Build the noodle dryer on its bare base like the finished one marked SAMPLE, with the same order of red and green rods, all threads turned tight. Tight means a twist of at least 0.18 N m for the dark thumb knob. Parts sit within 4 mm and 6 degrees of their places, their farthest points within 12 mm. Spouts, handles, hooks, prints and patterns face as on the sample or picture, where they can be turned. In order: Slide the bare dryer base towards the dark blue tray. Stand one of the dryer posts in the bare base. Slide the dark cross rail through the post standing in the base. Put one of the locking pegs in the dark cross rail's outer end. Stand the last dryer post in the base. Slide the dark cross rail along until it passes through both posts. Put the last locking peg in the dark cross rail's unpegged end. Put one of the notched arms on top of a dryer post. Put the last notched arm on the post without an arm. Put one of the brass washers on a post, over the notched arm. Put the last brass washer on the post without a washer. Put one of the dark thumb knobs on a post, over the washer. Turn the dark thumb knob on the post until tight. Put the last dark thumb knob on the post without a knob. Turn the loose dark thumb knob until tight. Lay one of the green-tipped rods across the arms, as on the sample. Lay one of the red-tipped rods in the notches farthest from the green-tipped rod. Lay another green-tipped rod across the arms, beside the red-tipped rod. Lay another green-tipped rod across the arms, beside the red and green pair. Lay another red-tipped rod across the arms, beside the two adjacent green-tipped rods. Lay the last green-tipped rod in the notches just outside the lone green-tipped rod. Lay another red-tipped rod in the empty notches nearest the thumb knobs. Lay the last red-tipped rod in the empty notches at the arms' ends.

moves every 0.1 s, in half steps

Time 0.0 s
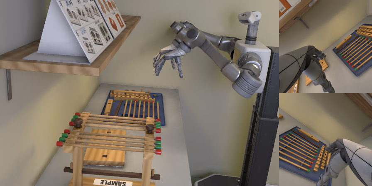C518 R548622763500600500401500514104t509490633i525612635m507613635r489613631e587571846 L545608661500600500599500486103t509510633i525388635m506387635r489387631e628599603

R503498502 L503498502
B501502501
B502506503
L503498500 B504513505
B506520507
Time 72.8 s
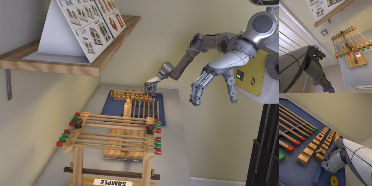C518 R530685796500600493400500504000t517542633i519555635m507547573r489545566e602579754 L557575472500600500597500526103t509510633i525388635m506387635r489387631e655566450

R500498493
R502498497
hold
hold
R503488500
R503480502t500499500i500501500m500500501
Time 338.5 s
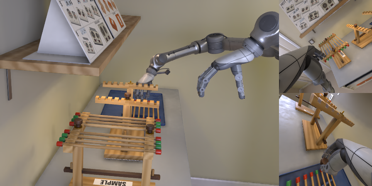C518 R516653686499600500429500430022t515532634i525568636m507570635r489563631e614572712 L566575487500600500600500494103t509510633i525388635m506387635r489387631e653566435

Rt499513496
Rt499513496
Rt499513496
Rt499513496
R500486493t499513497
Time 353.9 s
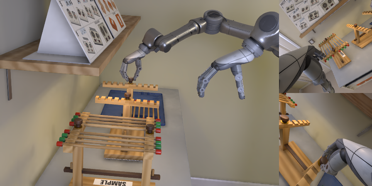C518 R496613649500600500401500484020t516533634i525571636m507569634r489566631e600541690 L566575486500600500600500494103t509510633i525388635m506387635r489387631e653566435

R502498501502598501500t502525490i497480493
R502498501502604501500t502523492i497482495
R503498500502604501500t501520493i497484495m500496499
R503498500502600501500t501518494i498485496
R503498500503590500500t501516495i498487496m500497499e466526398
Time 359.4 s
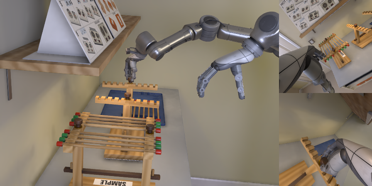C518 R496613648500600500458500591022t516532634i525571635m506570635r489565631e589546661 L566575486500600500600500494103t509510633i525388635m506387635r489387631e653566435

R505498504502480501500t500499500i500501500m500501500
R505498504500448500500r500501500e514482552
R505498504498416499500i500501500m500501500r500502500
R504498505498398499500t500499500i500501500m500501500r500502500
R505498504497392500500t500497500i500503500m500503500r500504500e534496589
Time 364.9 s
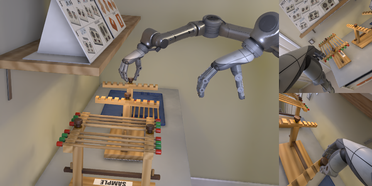C518 R496613649500600502413501450032t515527634i525575636m506574635r489575631e599548691 L566575486500600500600500494103t509510633i525388635m506387635r489387631e653566435

R503498502498428499500
R504500501498440499500
R506500499498464499500
hold
hold
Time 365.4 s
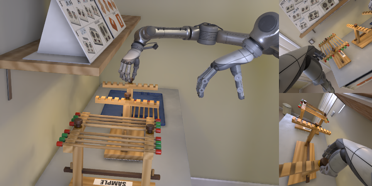C518 R495613648500600500442500419032t515527634i525575636m506574635r489575631e595556684 L566575486500600500600500494103t509510633i525388635m506387635r489387631e653566435

hold
hold
hold
R503498502500516500500t500503500i500495500m500497500r500497500e505488506
R503498502500534500500t501504500i500494499m500495500r500495500
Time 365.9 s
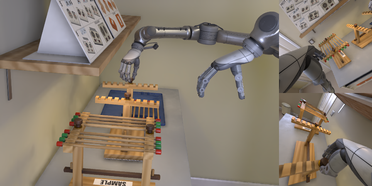C518 R495613648500600500439500421030t515527634i525574636m506574635r489574631e595555685 L566575486500600500600500494103t509510633i525388635m506387635r489387631e653566435

R505496504500554500500t501504500i500494499m500495500r500495500
R506496502499570502500t500501500i500499500r500496500
R506496502500578503500t501515496i499492498m500497499r500495500
R506498499500580503500t503530489i498483494m500493496
R504500498500586500500t504537484i497479492m500489495e496476482
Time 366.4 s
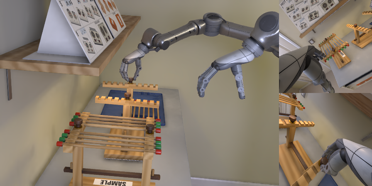C518 R496613649501600500404501471021t516532633i525569635m506570635r489566631e600543691 L566575487500600500600500494103t509510633i525388635m506387635r489387631e653566435

R503498500500594500500t503532486i497480492m500490495
R502498501500600503500t503531488i497479493m500489496r500498500
R500498503502604501500t502528489i497480493
R502498501502604501500t502525491i497483495m500491497
R502498501503600500500t501521493i498485495m499492497e462516396
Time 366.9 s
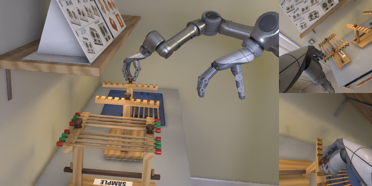C518 R496613649500600499418500557020t516533633i525569635m507570635r489564631e594542679 L566575487500600500600500494103t509510633i525388635m506387635r489387631e653566435

R503498502503588500500t501518494i499487496m499493497
R504498501503572500500t500515496i499489497m500494498
R506498502501548498500t500513496i498490497
R506498505501522498500t500512497m500495498
R506498505t500513496i498491497
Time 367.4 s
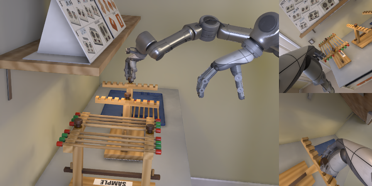C518 R495613648500600500458500591021t516532634i525569636m506570635r489564631e589546662 L566575486500600500600500494103t509510633i525388635m506387635r489387631e653566435

Rt500514496i498490497
Rt501516495
Rt501518495i498488497m500494498
R503498502500496500500t500509498i499494498m500497499
R503498502500488500500t500499500i500499500m500499500
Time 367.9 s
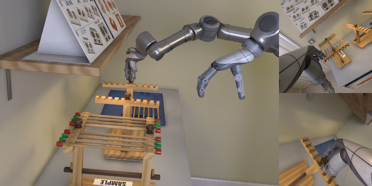C518 R496613648500600500457500591022t516532634i525569636m506570635r489564631e589546662 L566575486500600500600500494103t509510633i525388635m506387635r489387631e653566435

R505500504500466500500i500501500m500501500r500501500
R505500504500432500500t500499500e521480570
R505500504498406499500i500501500m500502500r500502500
R505498504498394499500t500499500i500501500m500502500r500502500e534488592
R505498504497390500500t500497500i500503500m500503500r500503500
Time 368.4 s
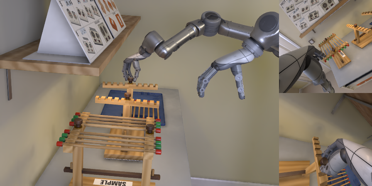C518 R496613648501600501412500548026t515529634i525572636m506572635r489566631e595542680 L566575487500600500600500494103t509510633i525388635m506387635r489387631e653566435

R505498504497392500500
R503498502497398500500t500499500r500502500e520514544
R502498501497408500500
R502496501496416502500
R502496501497418500500r500504500
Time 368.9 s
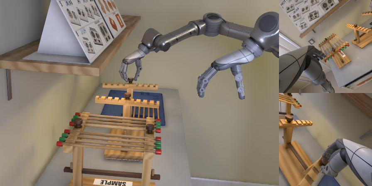C518 R496613648501600501407501463030t515527634i525574636m506574635r489568631e600545691 L566575486500600500600500494103t509510633i525388635m506387635r489387631e653566435

R502496504499420502500m500501500r500507500
R503498502497428500500t500499500
R503500502498442499500r500503500
R506500499498466499500
R506498499500486500500
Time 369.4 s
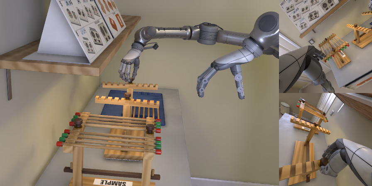C518 R495614648500600500441500419031t515527634i525574636m506575635r489575631e595556684 L566575487500600500600500494103t509510633i525388635m506387635r489387631e653566435

R506496502
hold
hold
hold
R503498502500516500500t500503500i500494499m500496500r500496500
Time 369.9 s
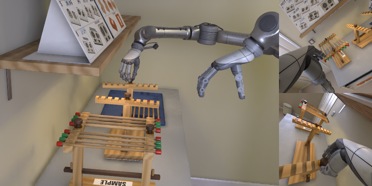C518 R496613649500600500442500418032t515527634i525574636m506575635r489575631e594556683 L566575487500600500600500494103t509510633i525388635m506387635r489387631e653566435

R503498502500536500500t501504500m500495500r500495500e511480525
R506496502500556500500m500495500r500495500
R506496502499570502500t500499500i500499500m501500500r500496500
R506498502499578502500t501515496i499491497m500497498r500495500e516444512
R504498501499580502500t503531489i498483494m500492496
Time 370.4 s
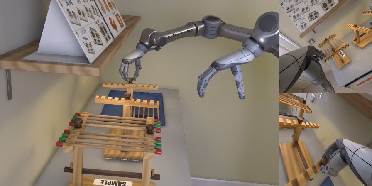C518 R496613649501600500409501458023t515530634i525568635m507571635r489568631e599545691 L566575487500600500600500494103t509510633i525388635m506387635r489387631e653566435

R503498500500586500500t504539483i497479491m499488495e496480485
R503498500502594501500t504535485
R503498500502600501500t503533486i497479492m500487496r500498500
R502498501502604501500t503530488i497480493m500488496
R502498501502604501500t502527490i497483494m500489496e463506408
